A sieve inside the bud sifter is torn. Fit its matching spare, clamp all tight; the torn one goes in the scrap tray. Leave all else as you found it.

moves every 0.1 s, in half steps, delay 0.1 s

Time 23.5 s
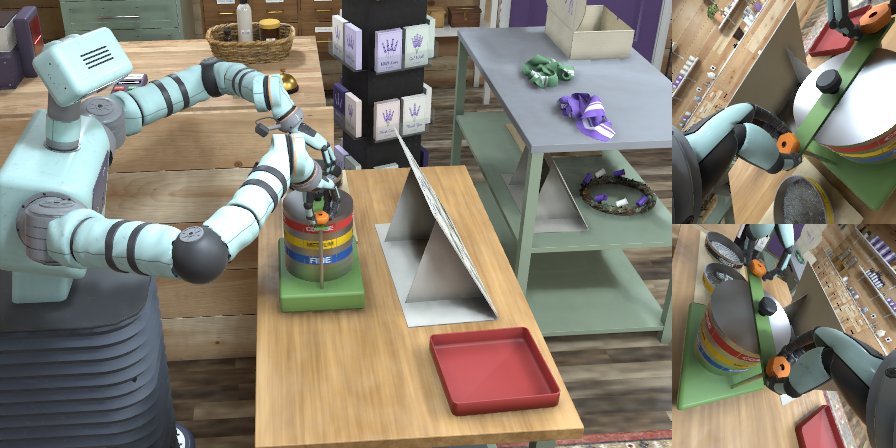C531 R491711615499600500558501582025t513521604i518560605m504558605e448684533 L487711664500600500400500507026t513479604i518441605m504440605e430680730

R504502501500396500500t500513497i500489498m500495499 L504500501500398500500t501487496i499509498m500506498
R504502501503428500500t501504499i500496499m500498499 L503500503501430499500t500495499i500503500m500502500
R504502501503464500500t501499500i500501500m500501500 L501500501501464499500t499500500i500499500m500499500
R501502501500486500500t500499500i500501500 L501500501500486500500t499500500i500498500m500498500
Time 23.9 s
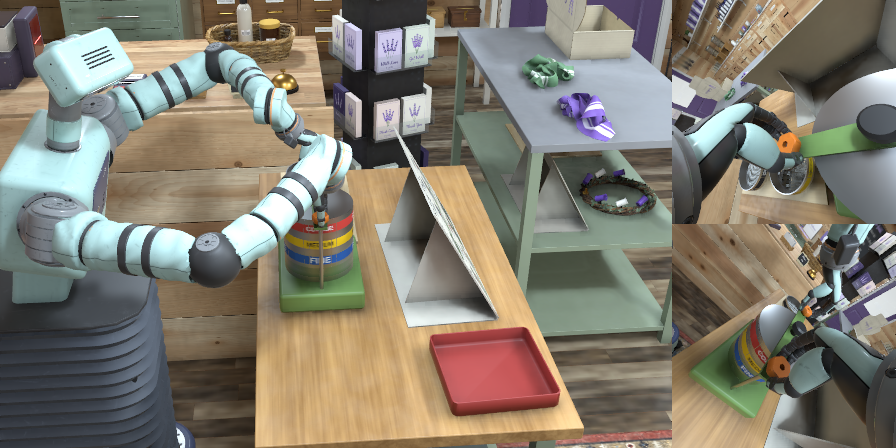C531 R491711615500600501490499599026t512521604i518561606m503559605e452690541 L487711664500600501420501440027t514480604i518440605m503441605e436667716

Rt500498500i500501500m500501500 Lt499501500i500498500m500497500
Rt500498500i500502500m500502500 Lt499501500i500498500m500497500
Rt500497500i500503500m500503500 Lt499502500i500498500
Ri500502500 L504504499
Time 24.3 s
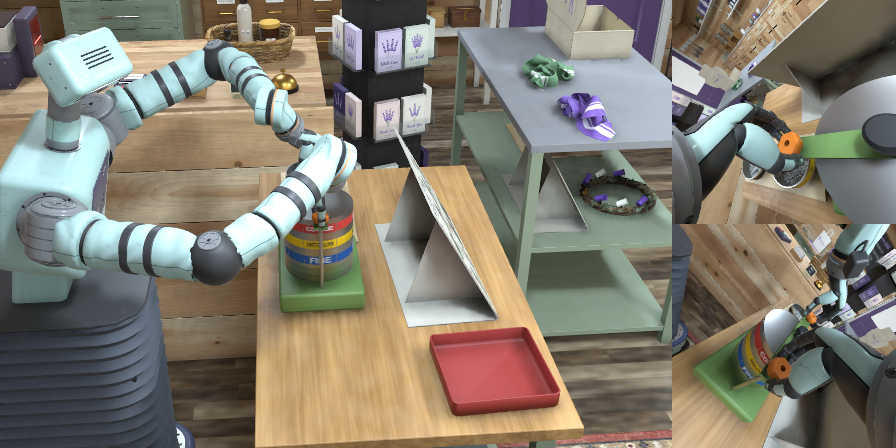C531 R491711615500600501484499599031t512518604i518563606m503562605e453690543 L487711665500600501424501435032t514482605i518437605m503437605e436666715

Rt500498500m500501500 Lt500503500i500501500
R507504501i500499500 L504506499t500502500i500501500
Rt501499500 Li499500500
Lt499501500
Rt500499500
